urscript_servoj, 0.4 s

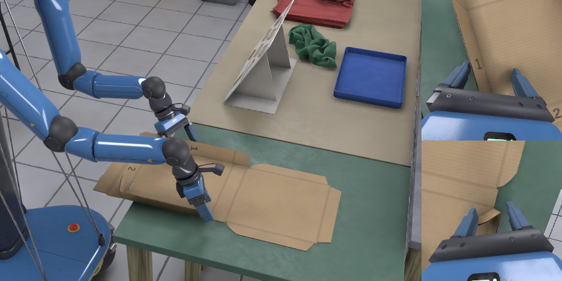R joints -5 34 63 7 -75 162, 709 -132 821, 35 15 -92, 39 -92 0, 66. L joints -10 2 103 4 -73 162, 557 117 805, 51 -16 -84, -44 -89 -10, 90. Torso joints 643. Base. Camera 1056 -1324 1999, -22 77 -60, 96 30 3
servoj([-0.0895, 0.5941, 1.0928, 0.1233, -1.3117, 2.8194]) # right
rq_move(77) # right
servoj([-0.1708, 0.0422, 1.7912, 0.0743, -1.2716, 2.8279]) # left
rq_move(11) # left
set_torso([0.643])
set_base([0.000, 0.000, 0.0000])

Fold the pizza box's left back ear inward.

servoj([-0.0780, 0.4896, 1.3959, 0.1534, -1.4458, 2.7892]) # right
rq_move(12) # right
servoj([-0.1636, 0.1148, 1.8292, 0.0628, -1.3798, 2.8256]) # left
rq_move(76) # left
set_base([0.000, 0.000, -0.0003])
